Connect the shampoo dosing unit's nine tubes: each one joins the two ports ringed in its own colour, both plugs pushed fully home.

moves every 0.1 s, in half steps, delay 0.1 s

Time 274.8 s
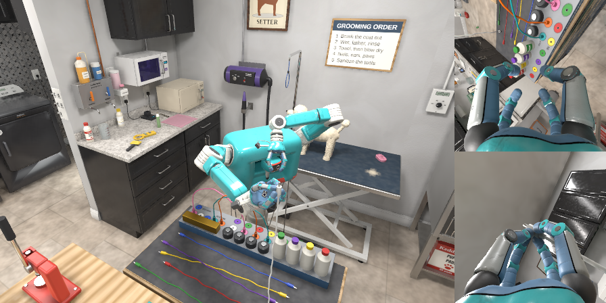C529 R531613397529426439587547483004t500497622i515500622m500514623r493500623e480647492 L555671509493580441436542565044t500528623i529500623m500471623r471500623e628625559

R503458507497500493500i488502494m498487493
R501446513497502491500i488502494m498487493
R500438522495502489500i488502494m498487493
R499432531494500487500i488502494m498487493
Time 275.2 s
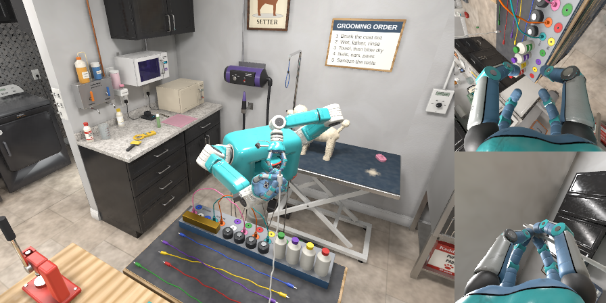C529 R532603400523423441589541482004t500497622i515500622m500514623r493500623e482644493 L555671509493580441436542565044t500528623i529500623m500471623r471500623e628625559

R500426536495500485500i488502494m498487493
R503420543495502482500i488502494m498487493e511470517
R506414549493502478500i488502494m498487493e520468518
R512412558492502476500i488502494m498487493e523470515
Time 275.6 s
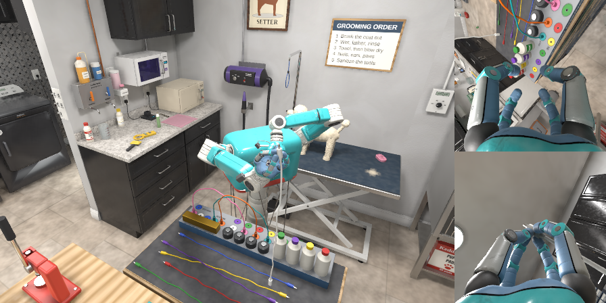C529 R532586408512418445594527479004t500497622i515500622m500514623r493500623e484638497 L555671509493580441436542565044t500528623i529500623m500471623r471500623e628625559

R513412564492502473500i488502494m498487493e527470518
R517414573491502470500i488502494m498487493
R520418583490502467500i488502494m498487493
R522426591492500468500i488502494m498487493
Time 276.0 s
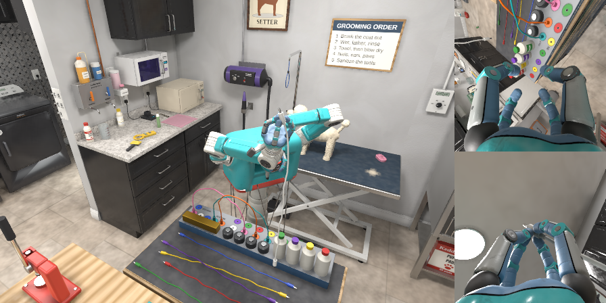C529 R535567424492414450597504477004t500497622i515500622m500514623r493500623e491632501 L555671509493580441436542565044t500528623i529500623m500471623r471500623e628625559

R521436602494496472500i488502494m498487493
R520444611496494481500i488502494m498487493e497458537
R520454616500494493500i488502494m498487493e480456542
R521464617504494505500i488502494m498487493e464458543
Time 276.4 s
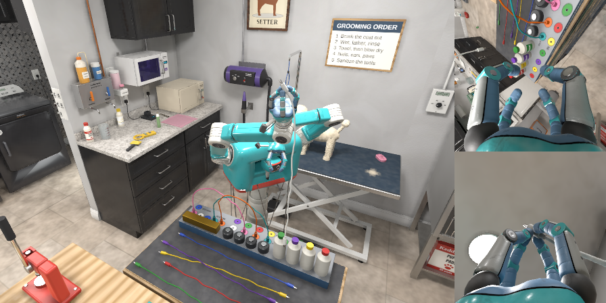C529 R540556447481415451598490481004t500497622i515500622m500514623r493500623e491623508 L555671509493580441436542565044t500528623i529500623m500471623r471500623e628625559

R523474614507496519500i488502494m498487493
R524482609507498529500i488502494m498487493
R522488605507498533500t500509494i487502493m498485492r516500490
R517490598507498533500t500508495i488502494m498487493r514500491e448474547
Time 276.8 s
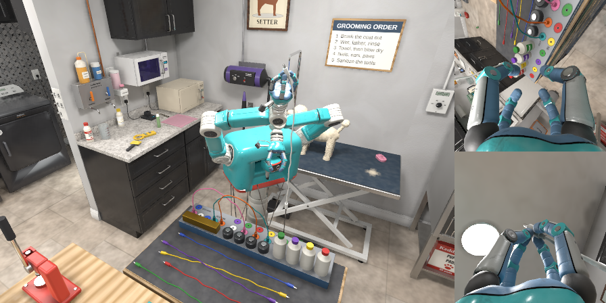C529 R546552471499416446598509483003t500497622i515500622m500514623r493500623e479616518 L555671509493580441436542565044t500528623i529500623m500471623r471500623e628625559

R514494588505498532500i488502494m498487493e454480544
R513496578505498529500i488502494m498487493e459494526
R512496570506498528500i488502494m498487493e467500514
R509498559504500527500i488502495m498487494e473502508
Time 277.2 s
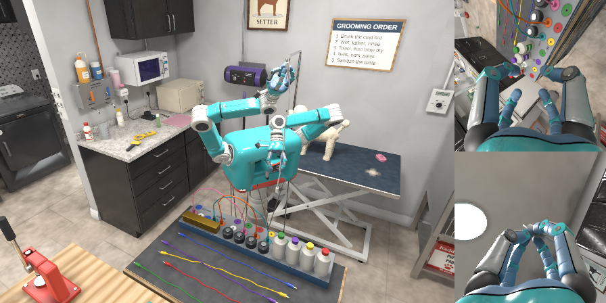C529 R550552488519421442593532486003t500498622i515500622m500514623r492500623e470613525 L555671509493580441436542565044t500528623i529500623m500471623r471500623e628625559

R506496552502500523500i488502495m498487494e480504506
R506496542502498518500i488502494m498487493e486504503
R505498532501498513500i489502495m498486493e490502501
R503498521501500510500i488500494e493502500
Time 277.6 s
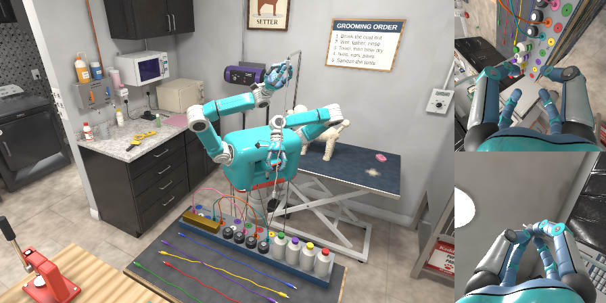C529 R552552498530425441588546487004t500498622i515500622m500514623r492500623e467614526 L555671509493580441436542565044t500528623i529500623m500471623r471500623e628625559

R501496510m500487493
hold
hold
R499498502
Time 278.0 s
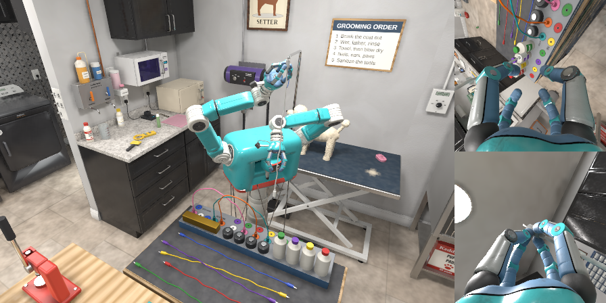C529 R552552499532426440587548487004t500498622i515500622m500514623r492500623e467614526 L555671509493580441436542565044t500528623i529500623m500471623r471500623e628625559

hold
hold
hold
hold
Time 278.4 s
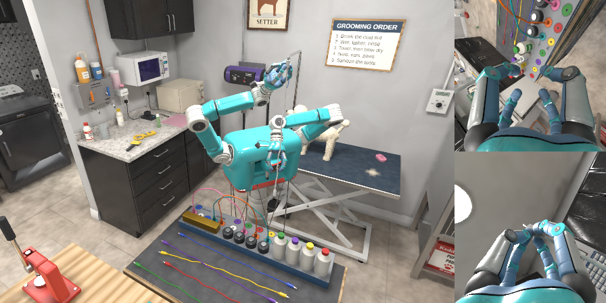C529 R552552499532426440587548487004t500498622i515500622m500514623r492500623e467614526 L555671509493580441436542565044t500528623i529500623m500471623r471500623e628625559

hold
hold
hold
hold
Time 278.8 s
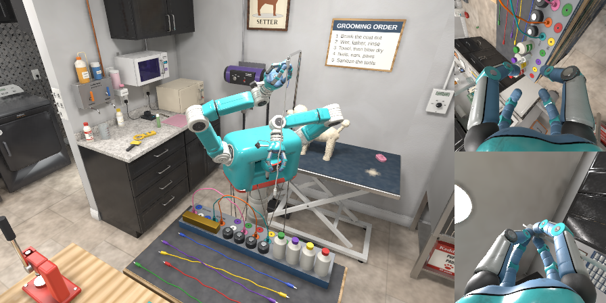C529 R552552499532426440587548487004t500498622i515500622m500514623r492500623e467614526 L555671509493580441436542565044t500528623i529500623m500471623r471500623e628625559

hold
hold
hold
hold
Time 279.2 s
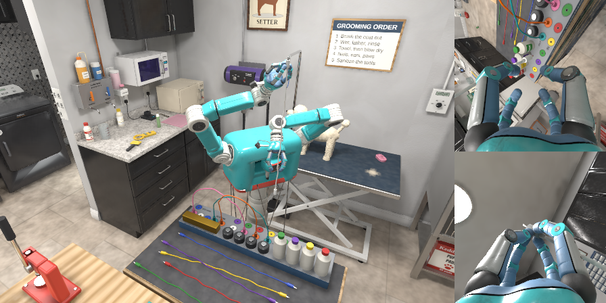C529 R552552499532426440587548487004t500498622i515500622m500514623r492500623e467614526 L555671509493580441436542565044t500528623i529500623m500471623r471500623e628625559

hold
hold
hold
hold
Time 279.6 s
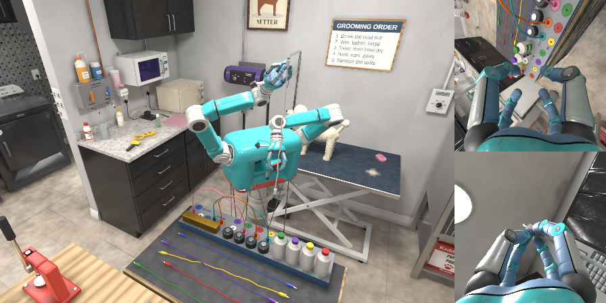C529 R552552499532426440587548487004t500498622i515500622m500514623r492500623e467614526 L555671509493580441436542565044t500528623i529500623m500471623r471500623e628625559

hold
hold
hold
hold
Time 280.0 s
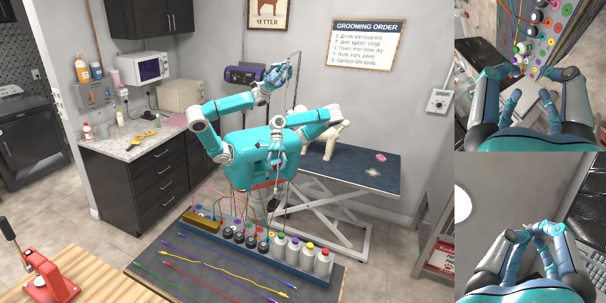C529 R552552499532426440587548487004t500498622i515500622m500514623r492500623e467614526 L555671509493580441436542565044t500528623i529500623m500471623r471500623e628625559

hold
hold
hold
hold
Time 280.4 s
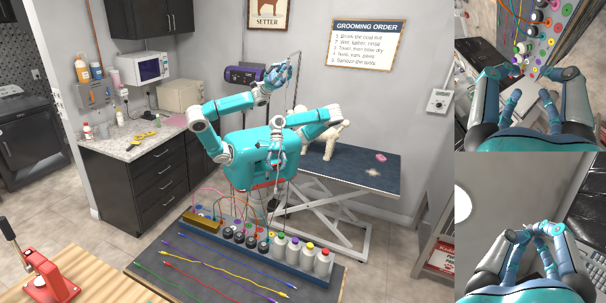C529 R552552499532426440587548487004t500498622i515500622m500514623r492500623e467614526 L555671509493580441436542565044t500528623i529500623m500471623r471500623e628625559

hold
hold
hold
L498510496
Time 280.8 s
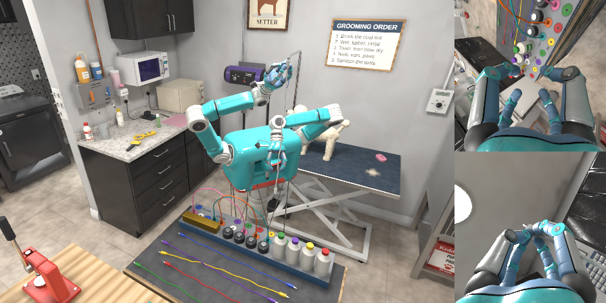C529 R552552499532426440587548487004t500498622i515500622m500514623r492500623e467614526 L555671509493580441436542565044t500528623i529500623m500471623r471500623e628625559

L498524489
L498538482
L495546478
L497548476
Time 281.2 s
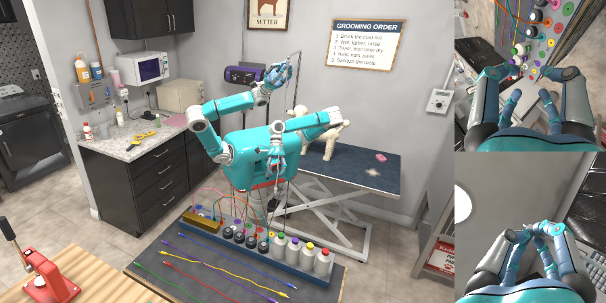C529 R552552499532426440587548487004t500498622i515500622m500514623r492500623e467614526 L554679505493580441436542565044t500528623i529500623m500471623r471500623e627629556

L495544475
L495534475
L497528476
L498516482
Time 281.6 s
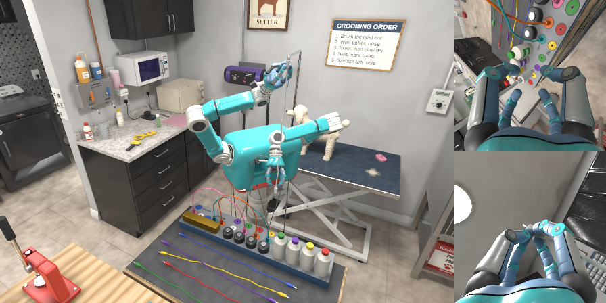C529 R552552499532426440587548487004t500498622i515500622m500514623r492500623e467614526 L553688499493580441436542565044t500528623i529500623m500471623r471500623e625633552

L499508487
L499502494
hold
hold
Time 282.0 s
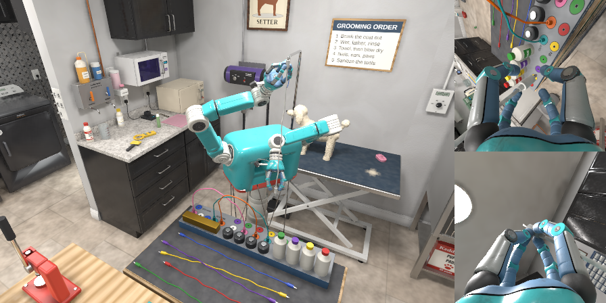C529 R552552499532426440587548487004t500498622i515500622m500514623r492500623e467614526 L553689497493580441436542565044t500528623i529500623m500471623r471500623e625635551

L503498502t500496500i496500500m500503500r504500500
L507498504t500495500i495500500m500504500r505500500
Lt500495500
Lt500495500i495500500m500504500r505500500
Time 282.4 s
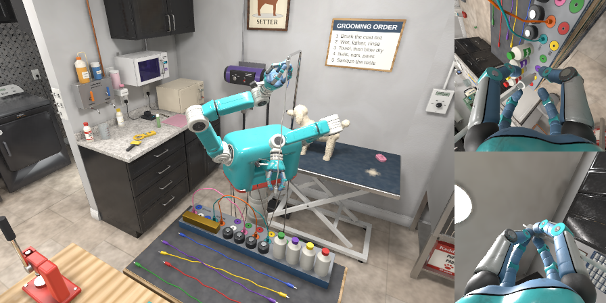C529 R552552499532426440587548487004t500498622i515500622m500514623r492500623e467614526 L554689498493580441436542565037t500524623i525500623m500474623r475500623e626635551

Lt500495500i495500500m500504500r505500500
Lt500495500i495500500m500504500r505500500
Lt500495500i495500500m500504500r505500500
Lt500495500i495500500m500504500r505500500
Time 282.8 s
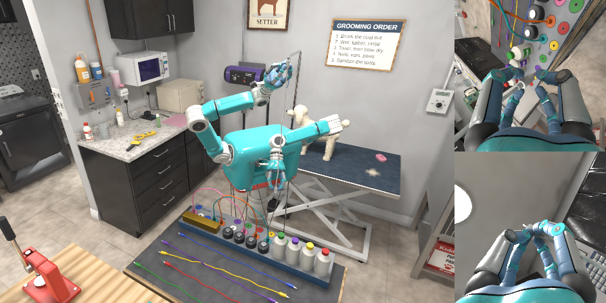C529 R552552499532426440587548487004t500498622i515500622m500514623r492500623e467614526 L554689498493580441436542565027t500518623i520500623m500478623r480500623e626635551

Lt500495500i495500500m500504500r505500500
Lt500495500i495500500m500504500r505500500
Lt500495500i495500500m500504500r505500500
Lt500495500i499500500m500499500r505500500
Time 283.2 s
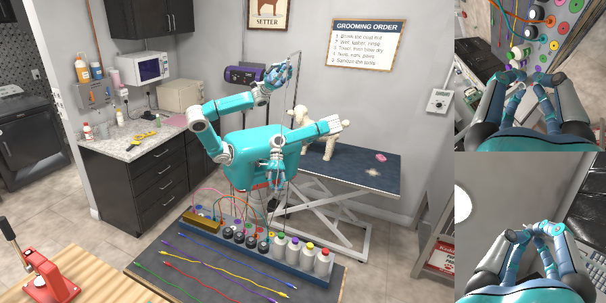C529 R552552499532426440587548487004t500498622i515500622m500514623r492500623e467614526 L554689498493580441436542565017t500512623i515500624m500482623r486500623e626635551

Lt500495500m500499500r505500500
Lt500495500r506500500
Lt500495500r506500500
Lt500495500r506500500
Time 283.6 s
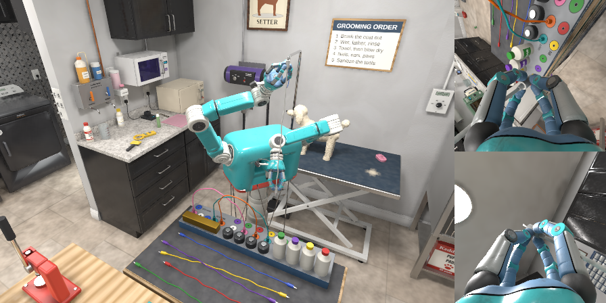C529 R552552499532426440587548487004t500498622i515500622m500514623r492500623e467614526 L554689498493580441436542565013t500507624i516500624m500480623r491500624e626635551

Lr507500499
Lt500491494i486500493m500514494r515500491
Lt500485489i477500487m500523488r523500483
Lt500483487i475500484m500525485r526500479
